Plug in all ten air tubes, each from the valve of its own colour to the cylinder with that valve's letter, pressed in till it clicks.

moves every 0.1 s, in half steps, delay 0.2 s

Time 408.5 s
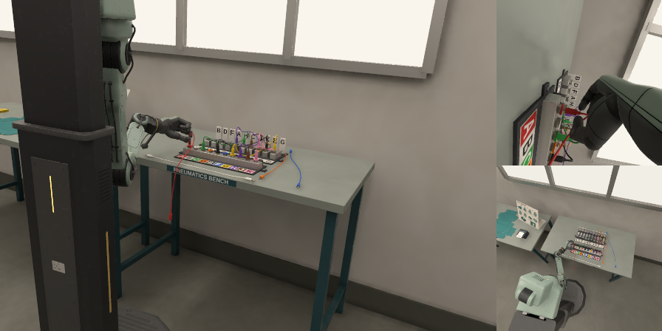C517 R443612697593537502505481598006t522539629i524574631m508553589r487549580e392618583

Rt500503500i501494500
Rt500503500i501495500
Rt500499499i500499499
Rt501507495i501492494m500500498r500500498
Rt503516490i503485489m500500496r500500496
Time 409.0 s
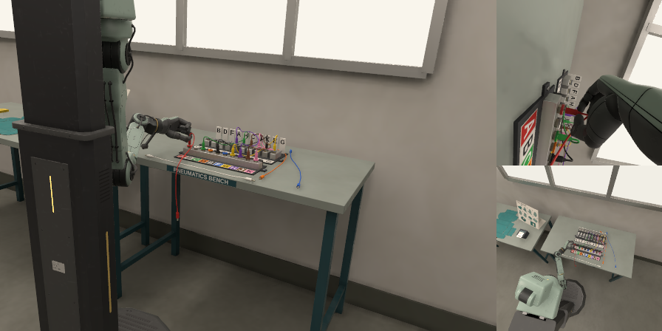C517 R443612697593537502505481598000t522543629i525567632m508553590r487549580e392618583

Rt503522487i504480486
Ri504481488m500500496r500500496
R498504501t504520489m500500496r500500497
R499508498m500500496r500500497
R499512498i504481488m500500496r500501497
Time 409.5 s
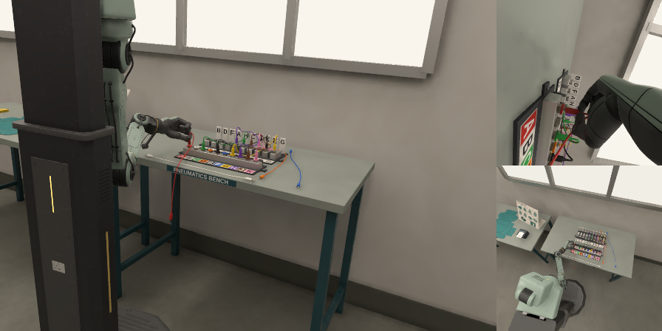C517 R443612697593537502505481598000t522546627i525564629m508553585r487549575e392618583

R499516498t504520489m500500496r500501497
R501520497
R501524497m500500497r500501497
R501526497
R502530496m500501498r500501498
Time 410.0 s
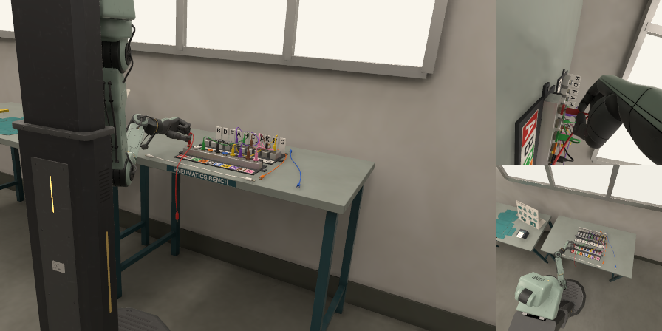C517 R442612697593537503505480598000t520547627i525565629m508553578r487550570e392618582

R502534496
R502538496
R504540495
R502538496
hold
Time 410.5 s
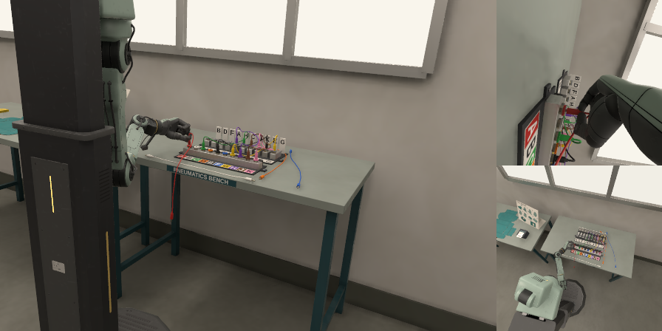C517 R443614696593537503505479598000t519548627i525566630m508554576r487551568e392618582

hold
R502518496
R502504496i505478487r500501499
R501502497t505511493i503485491m500499502r500500502
Rt503498499i500499497m500499508r500499506
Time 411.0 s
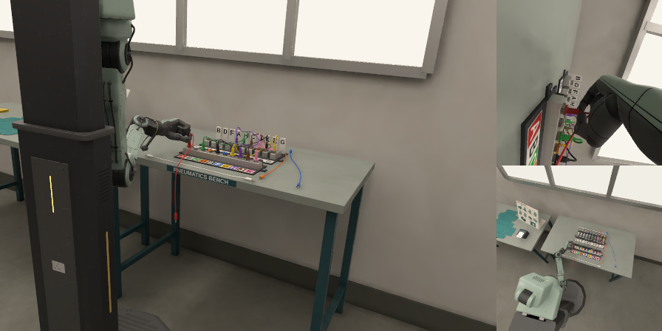C517 R443613696592538503505480598000t519548627i525566630m508554576r487551568e392618582

Rt503489501i499509500m500499508r500496509
Rt502488502i498511501m500500507r500497508
R499502498t502489503i499511502m500500503r500499506
Rt500496501i499505501m500500503
Ri500501500m500500503
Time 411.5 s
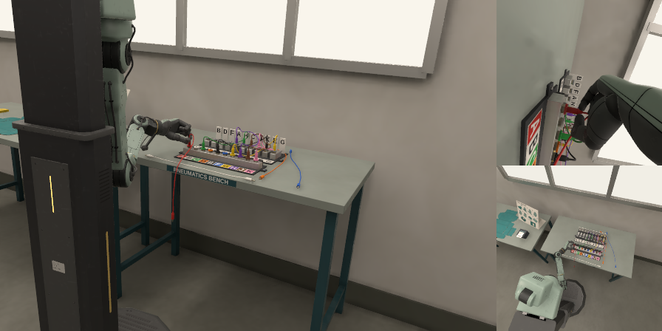C517 R443614696593537502505481598010t522536629i523577631m508553586r487548578e392618581

Rm500500503
R493496500t500499500m500500502
R483492500
R476482500
R471474500
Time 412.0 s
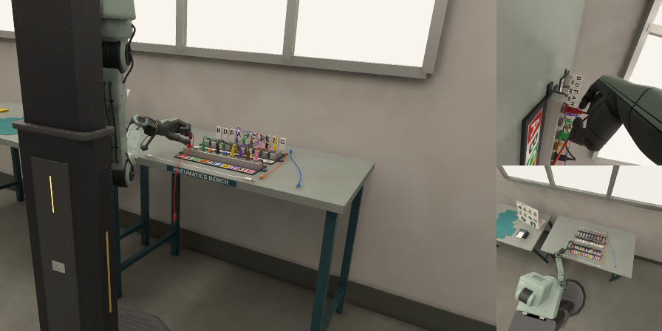C517 R442613696593537502505481598011t522535629i523578631m508552589r487548579e392618582

R466470499
R458468499
R456466499
R458470499
R476482500
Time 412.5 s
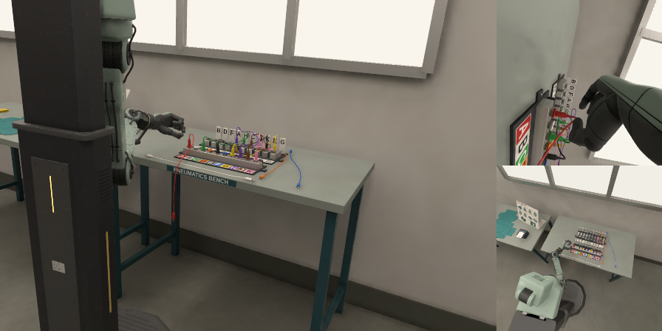C517 R432605696593537502505481598012t522534629i523578631m508552589r487548579e390617585

R493494500
hold
hold
hold
hold
